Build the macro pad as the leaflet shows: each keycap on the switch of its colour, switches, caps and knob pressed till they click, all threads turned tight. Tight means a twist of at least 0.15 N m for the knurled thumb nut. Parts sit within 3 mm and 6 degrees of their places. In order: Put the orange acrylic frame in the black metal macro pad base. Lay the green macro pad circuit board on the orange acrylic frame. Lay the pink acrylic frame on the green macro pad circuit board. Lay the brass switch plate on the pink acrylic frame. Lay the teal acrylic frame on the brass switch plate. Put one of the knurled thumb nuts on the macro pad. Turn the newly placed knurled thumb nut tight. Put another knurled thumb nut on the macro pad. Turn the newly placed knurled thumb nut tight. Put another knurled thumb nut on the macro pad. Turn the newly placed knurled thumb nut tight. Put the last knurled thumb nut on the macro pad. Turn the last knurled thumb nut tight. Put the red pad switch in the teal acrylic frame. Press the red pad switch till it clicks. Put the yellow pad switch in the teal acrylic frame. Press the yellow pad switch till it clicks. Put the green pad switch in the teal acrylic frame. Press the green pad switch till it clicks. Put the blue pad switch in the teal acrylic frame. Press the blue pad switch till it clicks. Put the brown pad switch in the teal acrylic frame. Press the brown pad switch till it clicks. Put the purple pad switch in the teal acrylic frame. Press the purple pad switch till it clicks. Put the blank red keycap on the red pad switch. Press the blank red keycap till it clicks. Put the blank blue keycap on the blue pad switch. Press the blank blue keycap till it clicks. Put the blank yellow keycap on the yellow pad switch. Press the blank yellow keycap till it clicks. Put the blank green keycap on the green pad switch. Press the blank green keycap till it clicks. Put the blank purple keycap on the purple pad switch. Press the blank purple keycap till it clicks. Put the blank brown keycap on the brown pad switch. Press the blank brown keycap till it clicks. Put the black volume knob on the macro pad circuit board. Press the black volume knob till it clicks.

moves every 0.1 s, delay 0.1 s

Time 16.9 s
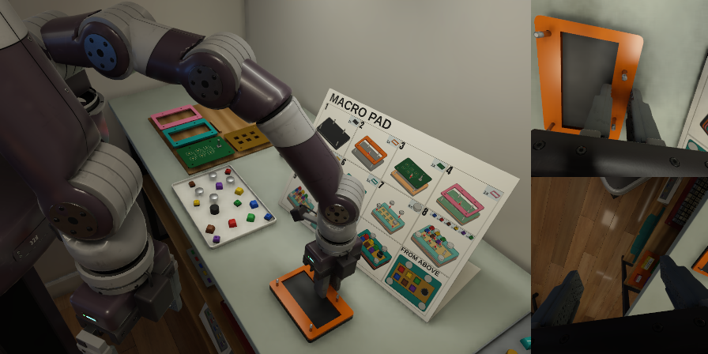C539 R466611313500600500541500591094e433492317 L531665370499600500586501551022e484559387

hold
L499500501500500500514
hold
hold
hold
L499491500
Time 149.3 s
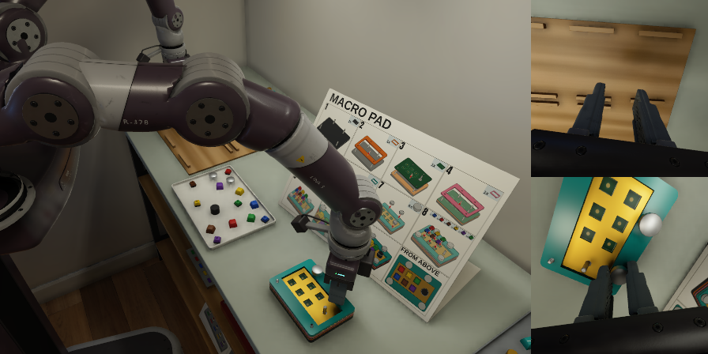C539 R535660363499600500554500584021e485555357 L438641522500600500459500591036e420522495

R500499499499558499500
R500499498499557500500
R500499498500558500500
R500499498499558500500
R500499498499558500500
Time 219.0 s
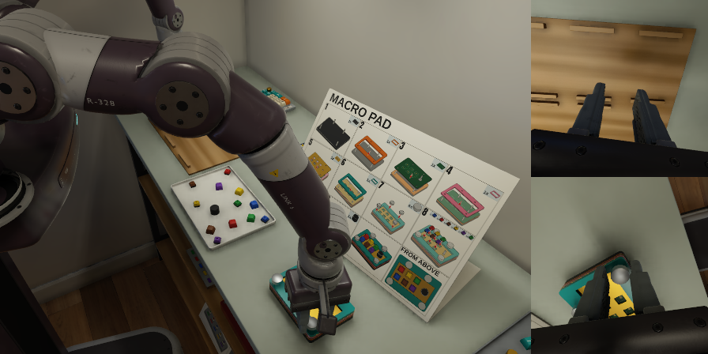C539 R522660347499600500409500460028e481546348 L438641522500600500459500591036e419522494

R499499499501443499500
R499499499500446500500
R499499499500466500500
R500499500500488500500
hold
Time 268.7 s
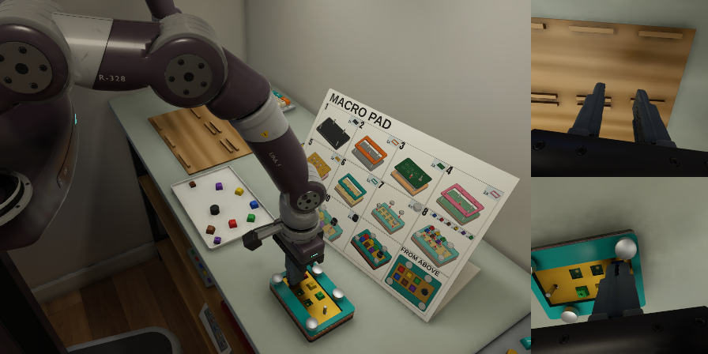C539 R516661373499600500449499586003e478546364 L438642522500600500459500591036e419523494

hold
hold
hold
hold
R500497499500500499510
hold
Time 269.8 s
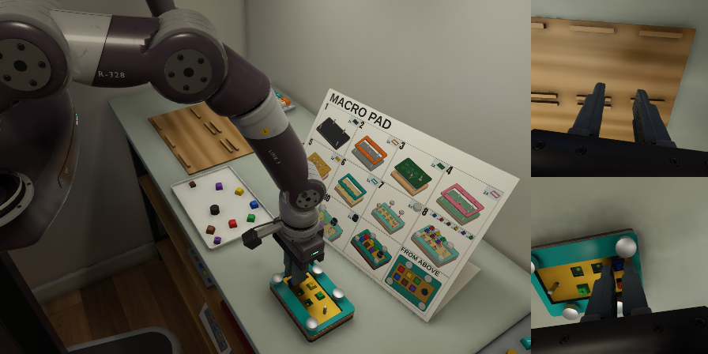C539 R516658373500600500448500585013e477542364 L438641522500600500459500591036e419522494

R476485528500484500500
R468493540500479500500
R464497544500477501500
R463499546500476501500
R463500545501476500500
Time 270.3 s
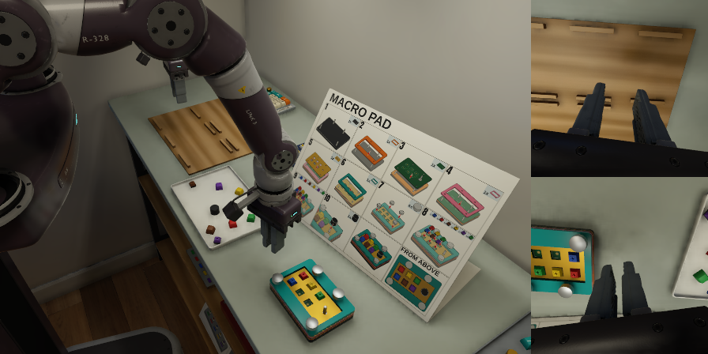C539 R501652392500600500422500563013e468535379 L438641522500600500459500591036e419522494

R464500545501477500500
R463500544501477501500
R463499545501477501500
R463499546501476501500
R464500546501476501500
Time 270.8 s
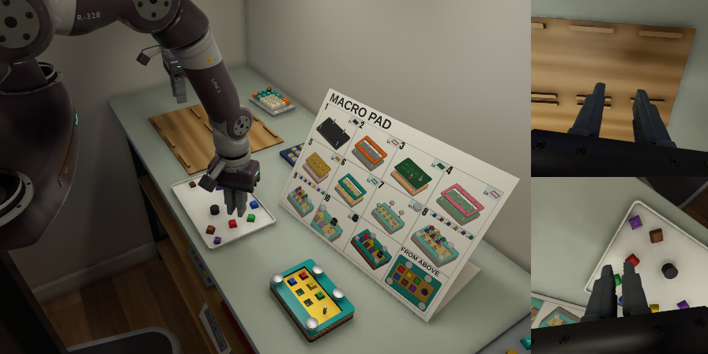C539 R482652417500600500403500524013e455534396 L438641522500600500459500591036e419522494

R464500545501477500500
R463500545501477500500
R463499546501476501500
R465503544500476501500
R468510540501477500500
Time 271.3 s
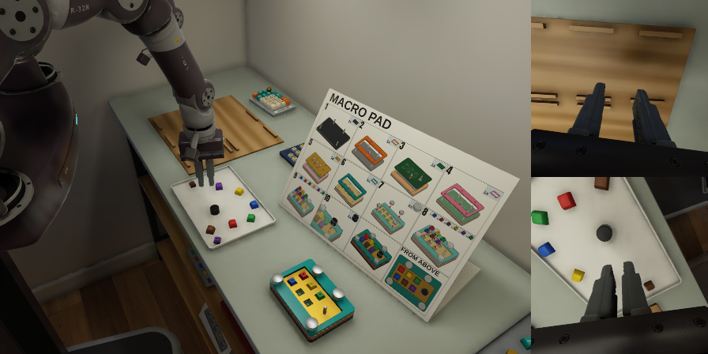C539 R462652442500600500402500480013e441538410 L438641522500600500459500591036e419522494

R475517531501481500500
R485521517501487501500
R494518506501493501500
R498508501
R499501499
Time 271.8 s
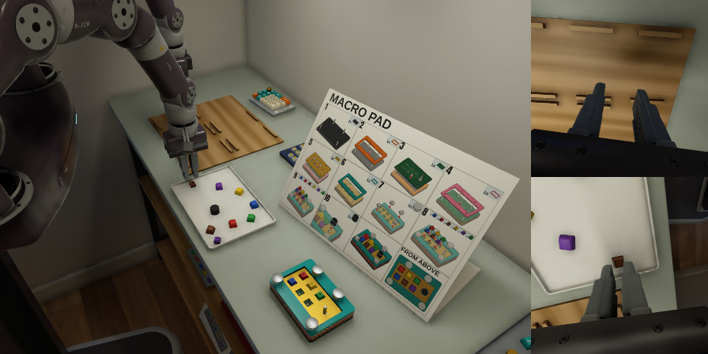C539 R453661453500600500410500456013e437547416 L438642522500600500459500591036e419522494

hold
hold
R499503500500499500500
R499506500
R499506499
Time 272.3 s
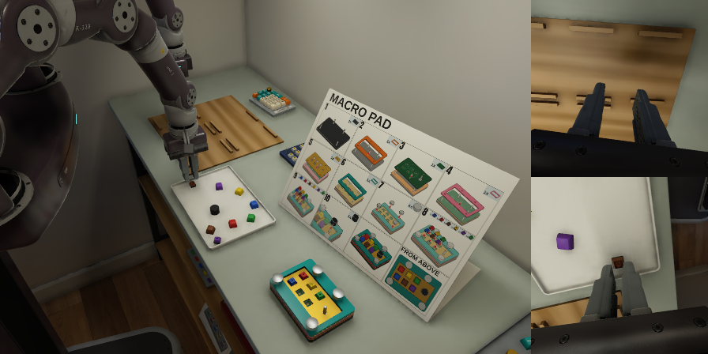C539 R453662453500600500411500455013e437549416 L438641522500600500459500591036e419522494

R500504499
R499502499
R499501499
hold
hold
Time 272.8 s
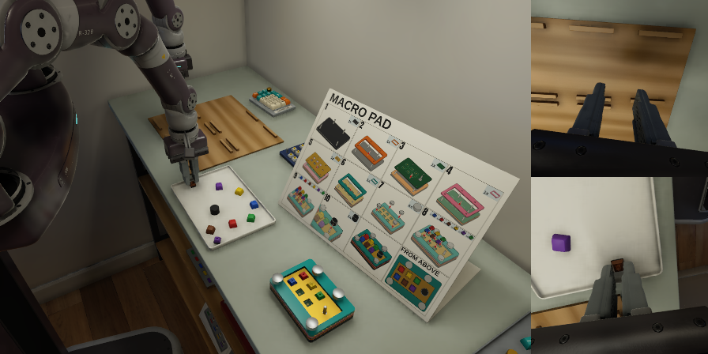C539 R453664454500600500411500455013e437550416 L438641522500600500459500591036e419522494

R500498499500500500487
hold
R499499499
hold
R499497498
R501485496500502500500
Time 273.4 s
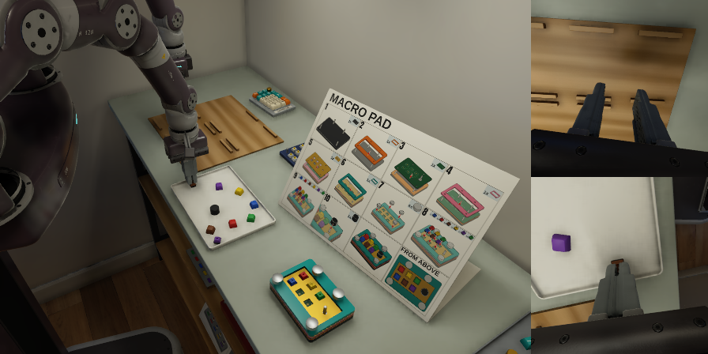C539 R453664454500600500411500455003e437550416 L438641522500600500459500591036e419522494

R505474492500505500500
R515472479500513500500
R526477465500520500500
R533487455500523500500
R536495451499524500500
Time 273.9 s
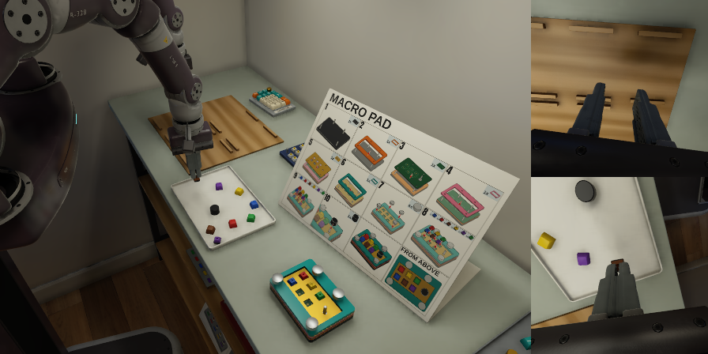C539 R462653443500600501403500476003e444537407 L438641522500600500459500591036e419522494

R536499450499524499500
R536500450499524499500
R537499450499523500500
R537500449499523500500
R537500449499524499500
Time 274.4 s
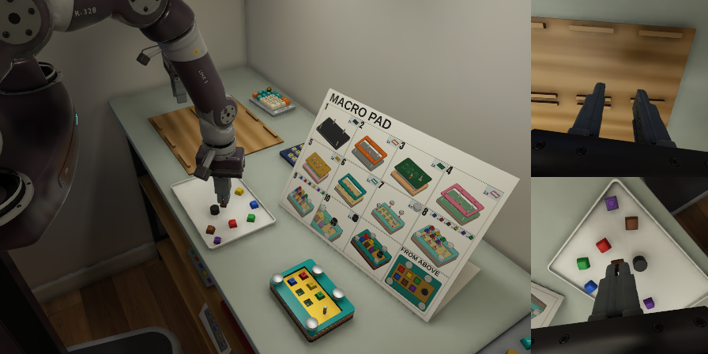C539 R482652416499600501402499520003e459534392 L438642522500600500459500591036e419522494

R537499450499524499500
R537499450499523499500
R537500450500523499500
R537500450500524500500
R538500450499524500500
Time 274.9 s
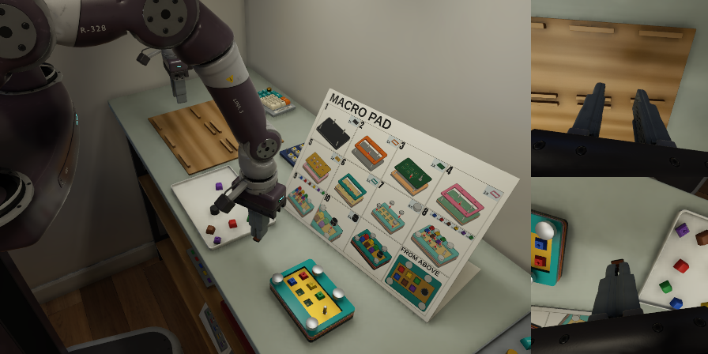C539 R502652390500600501420499560003e471535373 L438641522500600500459500591036e419522494

R537500450499523499500
R534501454499521499500
R524507467499516499500
R513513482499510499500
R505510493
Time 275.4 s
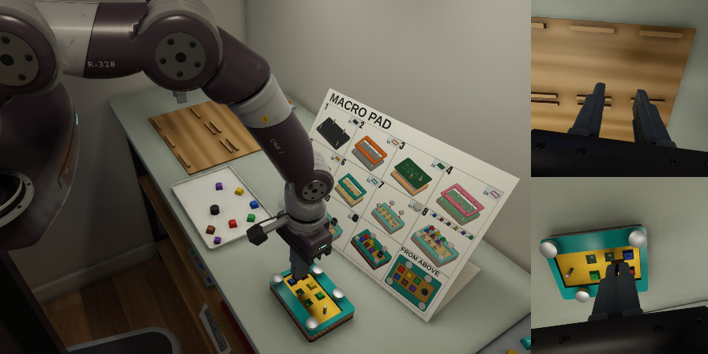C539 R519655368500600500447499585003e478543361 L438641521500600500459500591036e419522494

R501503498500501500500
R499500499
hold
R499500499
R499502499
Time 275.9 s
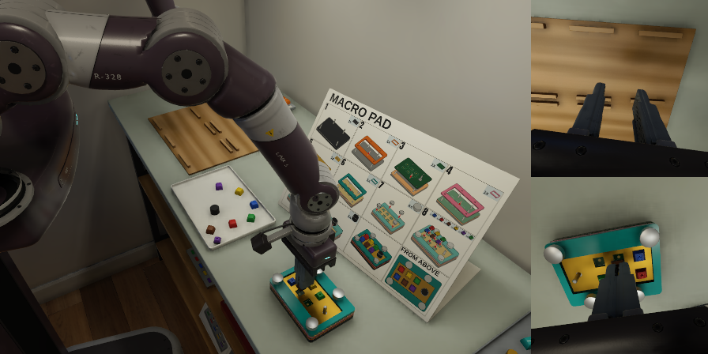C539 R520657367500600500449500586003e479544360 L438641522500600500459500591036e419522494

R498505499
R498505499
R499505499
R499504499
R499503499
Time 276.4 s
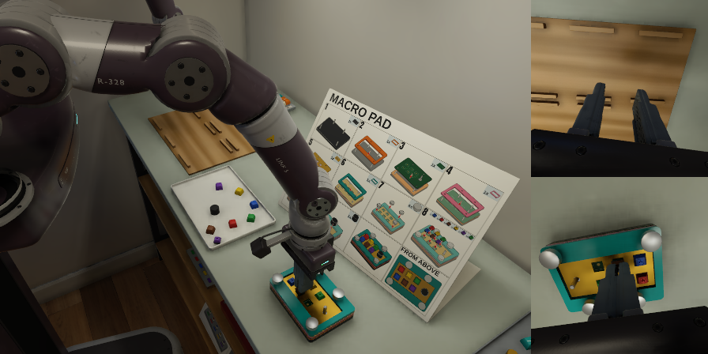C539 R519660367500600500449500586003e479546360 L438641522500600500459500591036e419522494

R500503499
R500503499
R499502499
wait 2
R499504499
R499507499
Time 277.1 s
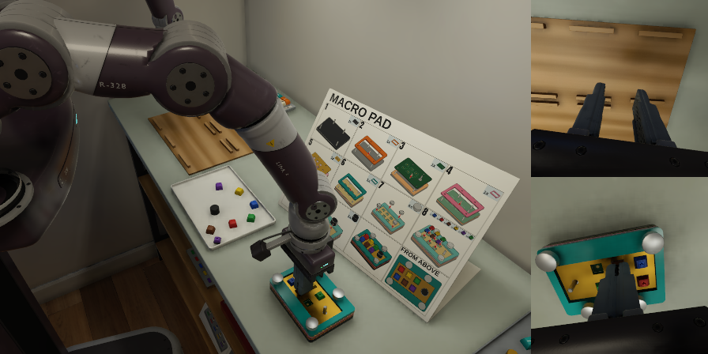C539 R519661367500600500449500586003e479547360 L438641522500600500459500591036e419523494

R499511499
R499513499
R500514499
R499512499
R499505499
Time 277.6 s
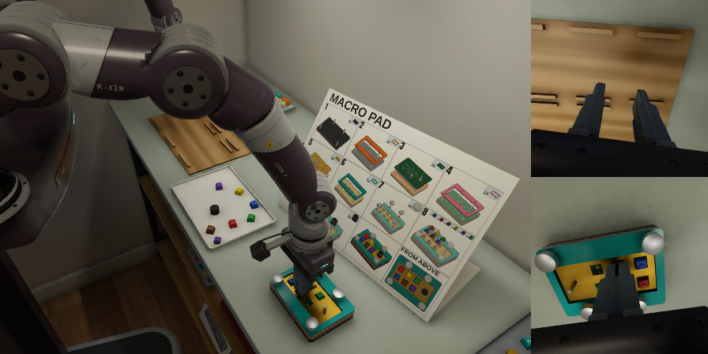C539 R519661367500600500449500586003e480548360 L437641522500600500459500591036e419523494

R499497499
R499496499
hold
hold
hold
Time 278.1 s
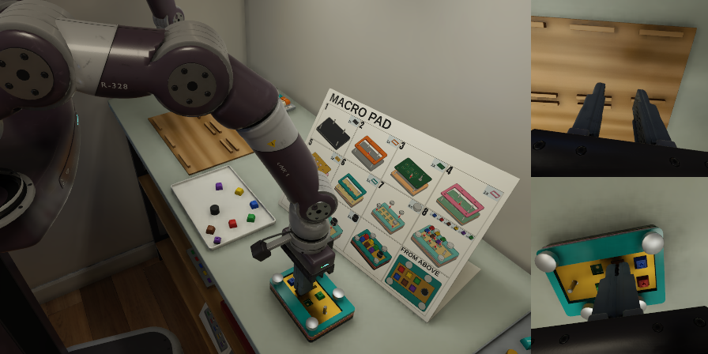C539 R519661367500600500449500586003e479547360 L438641522500600500459500591036e419522494

hold
R500496499500500500510
hold
R498496499
R496486501500502500500
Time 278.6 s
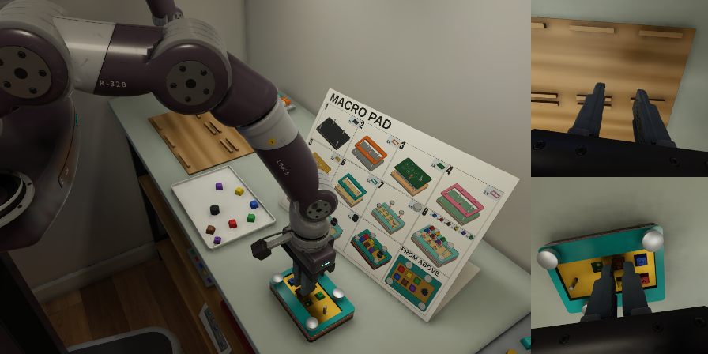C539 R519660367500600500449500586013e479546360 L438641522500600500459500591036e419522494

R491476506500505500500
R476480519500510500500
R460491532499515500500
R452497538499517500500
R450499540500517500500
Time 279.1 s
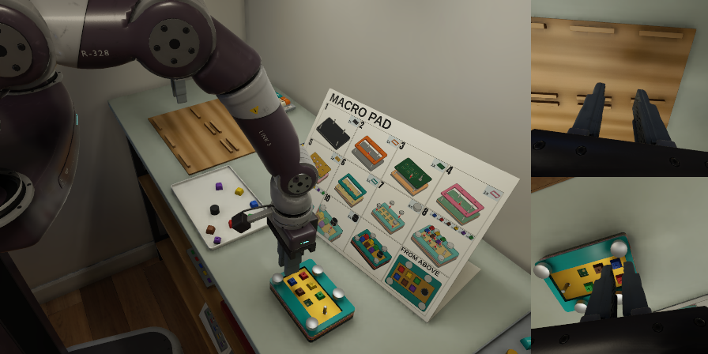C539 R507652378501600500465501594013e471534369 L438641521500600500459500591036e419522494

R450500539501517501500
R451501538501518501500
R453506537500518501500
R458512533500517501500
R472519522501513500500
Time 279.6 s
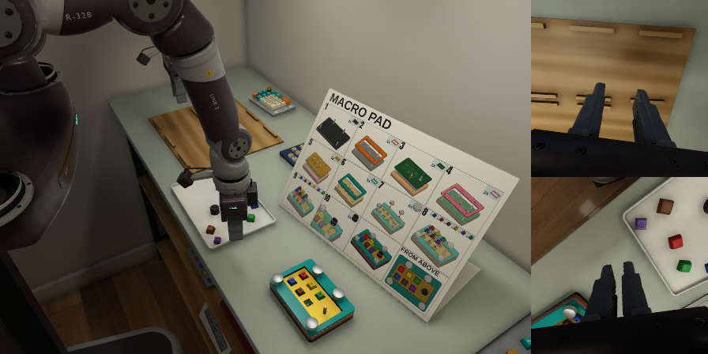C539 R482654399501600499497501600013e460532387 L438641522500600500459500591036e419522494

R486523510501507500500
R495515502501503501500
R498505499
hold
hold
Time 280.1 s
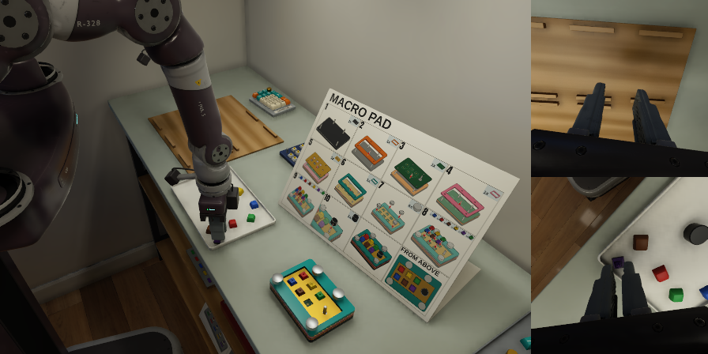C539 R476661403500600500507500600013e459538390 L438641522500600500459500591036e419522494

hold
hold
R500503499
R501506499
R501506499
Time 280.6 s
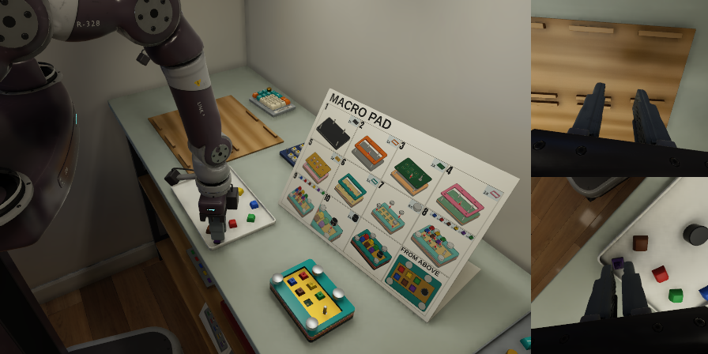C539 R476662403500600500507500600013e460539390 L438641522500600500459500591036e419522494

R500504499
R499502499
hold
hold
R500499498500501499487
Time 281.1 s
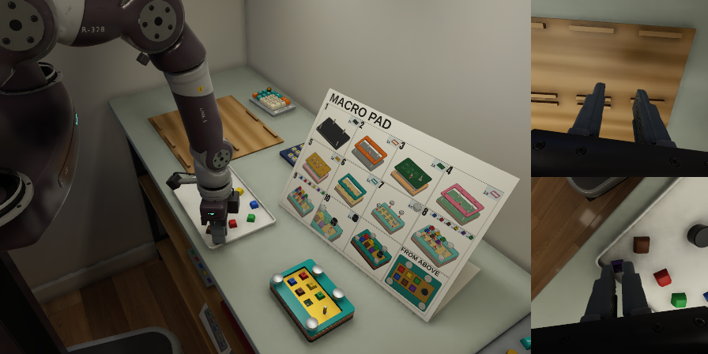C539 R476664403500600500507500600013e460540390 L438641522500600500459500591036e419522494

hold
hold
R499497499
R501487497500502500500
R504476494500505500500
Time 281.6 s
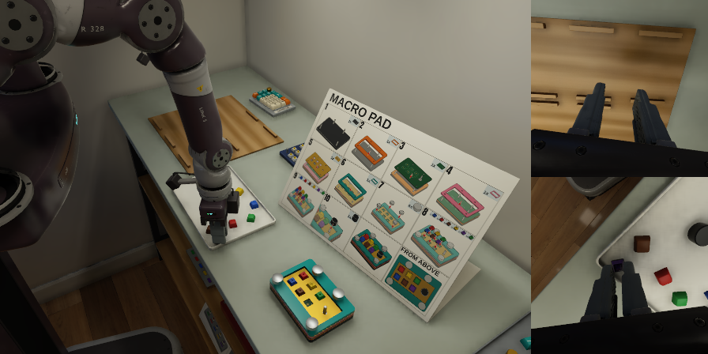C539 R476663403501600500508500600007e460538390 L438642522500600500459500591036e419522494

R515473483500512501500
R527477472500520501500
R536486464500524500500
R540495460500524500500
R542499459499524500500
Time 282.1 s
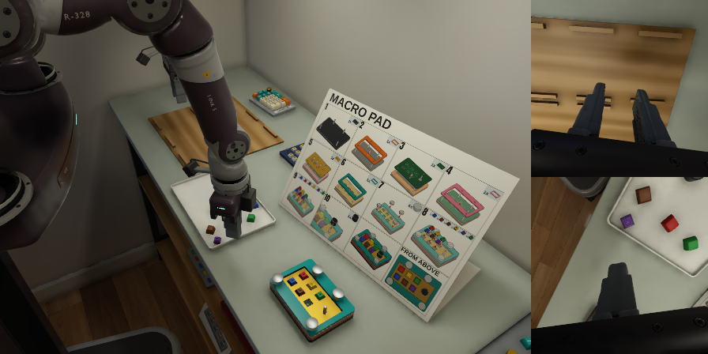C539 R490652390500600501538499592000e466531376 L438641522500600500459500591036e419523494

R541500458499524500500
R541500458499523499500
R541500458499523499500
R540500459499523499500
R537501462500522499500
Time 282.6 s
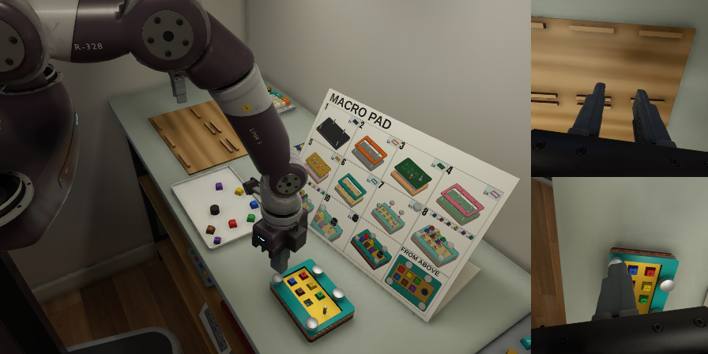C539 R512652369499600500574500567000e476537360 L438641522500600500459500591036e419522494

R526508473500516499500
R513513486499509499500
R505510495
hold
hold
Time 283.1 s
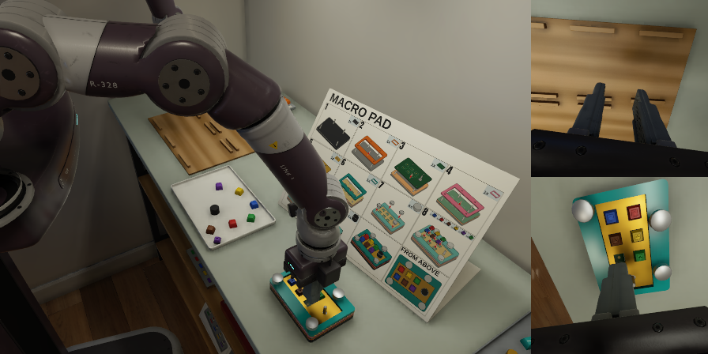C539 R522656359500600500586500551000e479544355 L438641522500600500459500591036e419522494

R499499499500500500500
hold
hold
R493492506500495500512
R484486514500489500500
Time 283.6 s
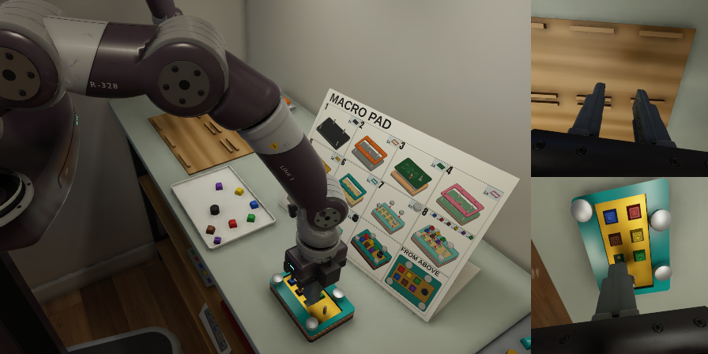C539 R522656359500600500586500552000e479543356 L438641522500600500459500591036e419523494

R473489524500484500500
R465495533501480500500
R461498537501479500500
R460499538500478500500
R459500538500478501500
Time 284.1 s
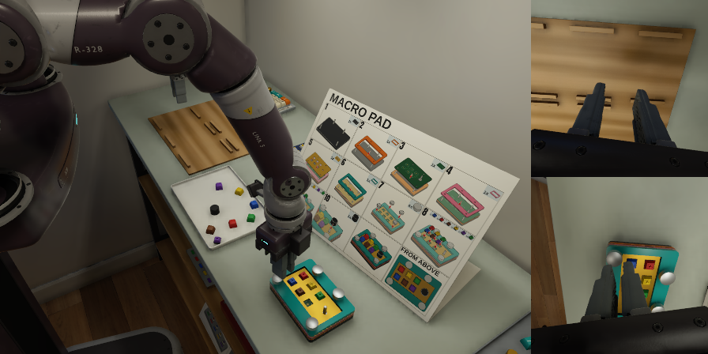C539 R505652375501600500564499577012e471534368 L438641522500600500459500591036e419523494

R459500538500478501500
R459500537501478501500
R460501537501478501500
R464507534501479501500
R469515529501480501500
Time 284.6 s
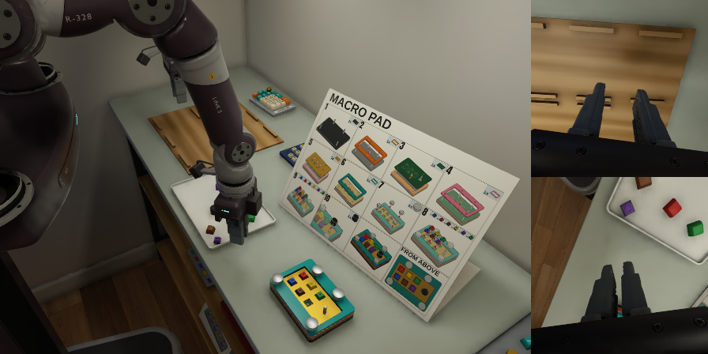C539 R484653396501600500527500596012e461532384 L438641522500600500459500591036e419523494

R479520518501485501500
R490520508501491500500
R496512502
hold
hold
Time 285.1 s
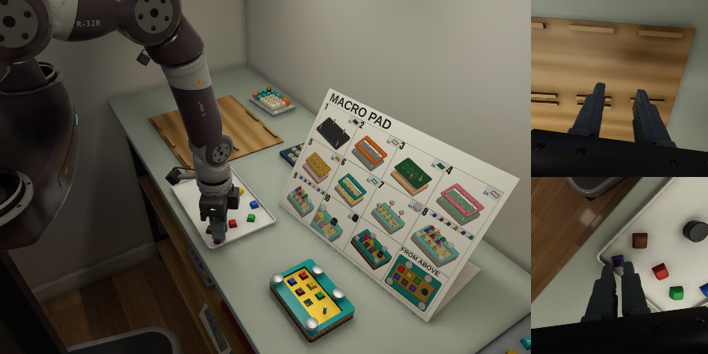C539 R477661403500600500508500600012e459538390 L438641522500600500459500591036e419522494

R499499499500500500500
hold
hold
R500502498500499500500
R500505498
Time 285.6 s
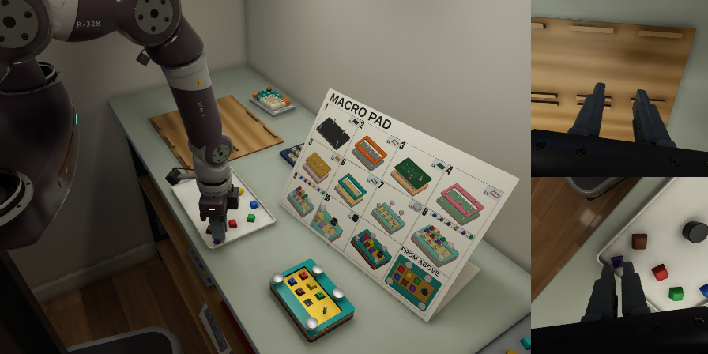C539 R477662404500600500508500600012e460538390 L438642522500600500459500591036e419522494

R499506498
R499505499
hold
hold
hold
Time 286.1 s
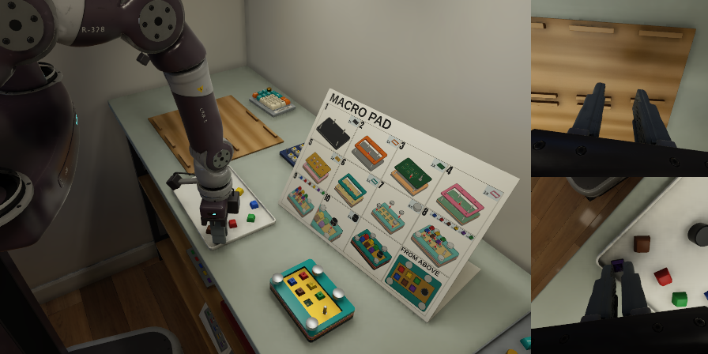C539 R477664403500600500507500600012e460540390 L438641522500600500459500591036e419522494

R499500499500500500488
hold
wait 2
R500497498
R501486497500502500500
R504475494500505500500
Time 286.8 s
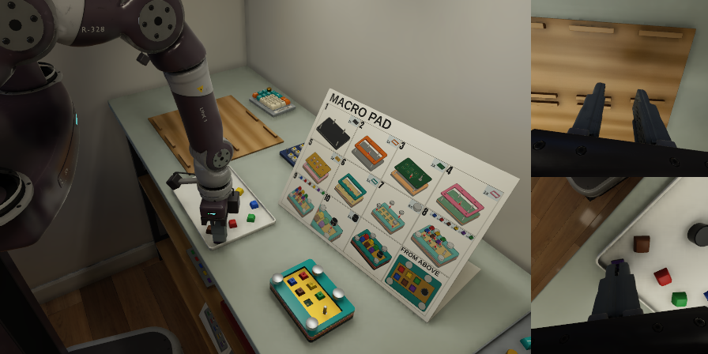C539 R477663403500600500508500600003e460538390 L438642522500600500459500591036e419523494

R515473483500512500500
R528477472500520500500
R536486464500524500500
R540496460500524500500
R542500459499523500500
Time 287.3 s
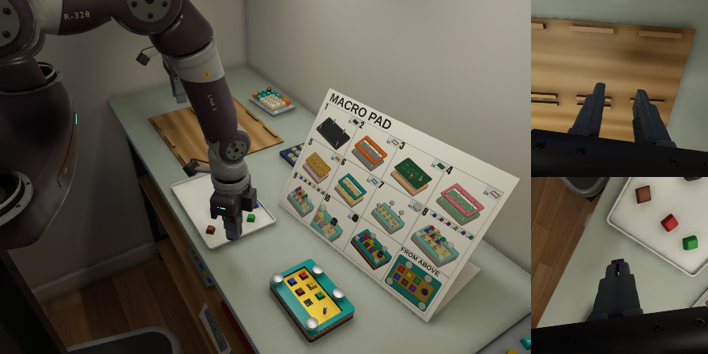C539 R490652391500600501538499592003e466532376 L438641522500600500459500591036e419523494

R542500458499523500500
R541500458499524499500
R540500459499524499500
R540500459499523499500
R538502461499521499500
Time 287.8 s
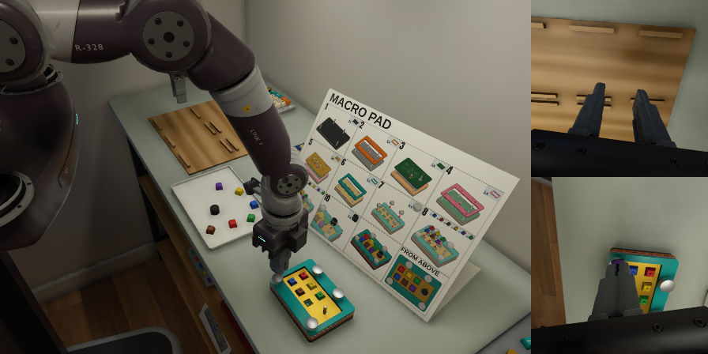C539 R512652369499600501574500567003e476538360 L438641522500600500459500591036e419522494

R526508474499515499500
R512513486499509499500
R504510495
R500503499500501500500
hold
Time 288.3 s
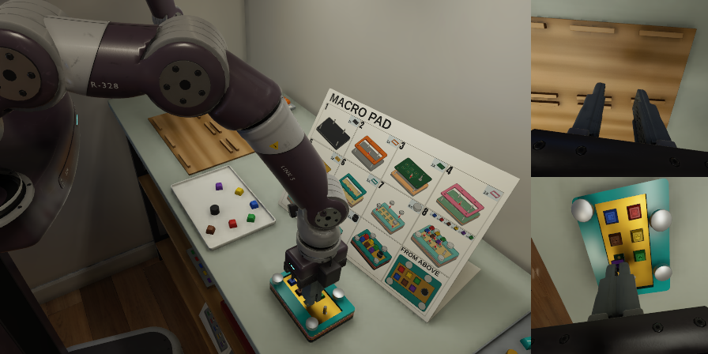C539 R522656359500600500586500551003e480544355 L438641522500600500459500591036e419522494

R499500499
hold
R499502499
R499504500
R499505500
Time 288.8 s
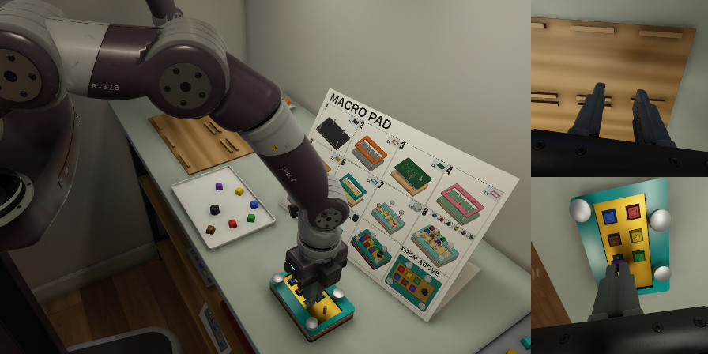C539 R522657359500600500586500551003e480545355 L438641522500600500459500591036e419522494

R499505499
R500504499
R500503499
R499503499
R499503500
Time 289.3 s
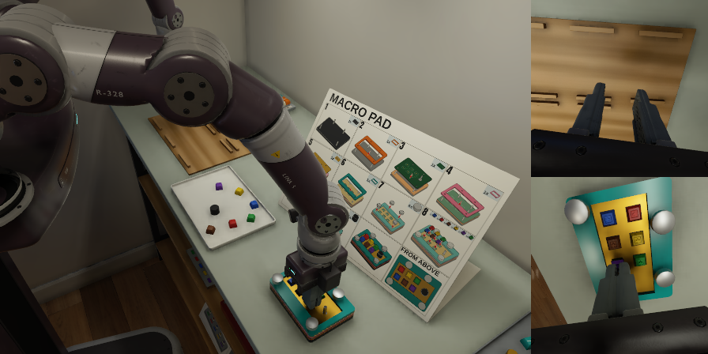C539 R522660359499600500586500551003e480548355 L438641522500600500459500591036e419522494

R499502499
hold
R499500499
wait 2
R499503499
R499507499
R499510499
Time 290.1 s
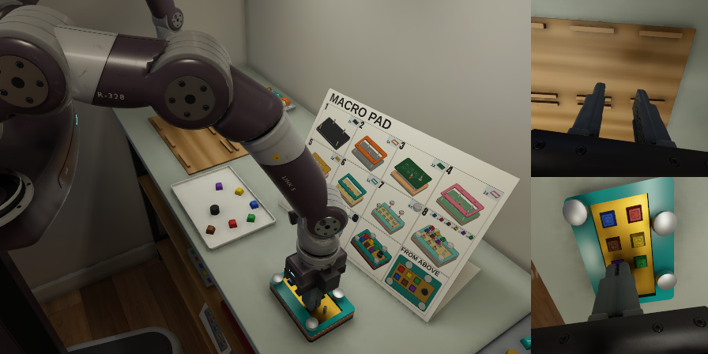C539 R522661359500600500586500551003e481549355 L438641522500600500459500591036e419522494

R499513499
R499513499500500500500
R499512499
R499505499
R499498498
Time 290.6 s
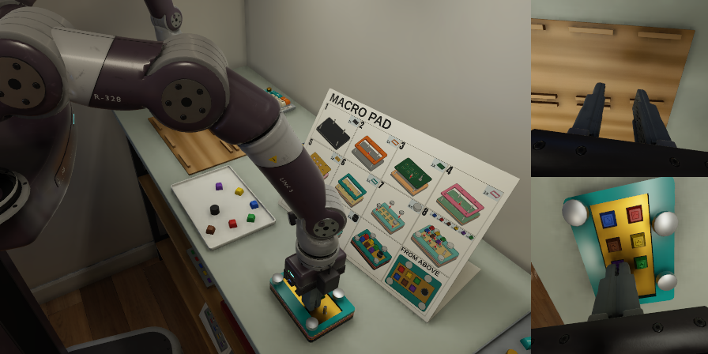C539 R522661359500600500586500551003e481549355 L438641522500600500459500591036e419523494

R500497499
R500497499
R500497499
hold
hold
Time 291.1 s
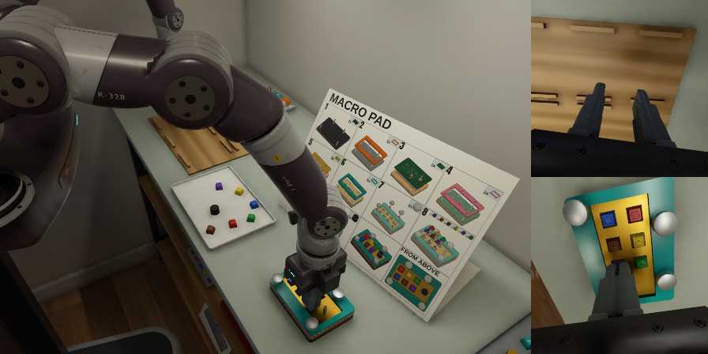C539 R522661359500600500586500551003e480548355 L438641522500600500459500591036e419522494

R500497499500500500520
hold
hold
R498500499
R498498500
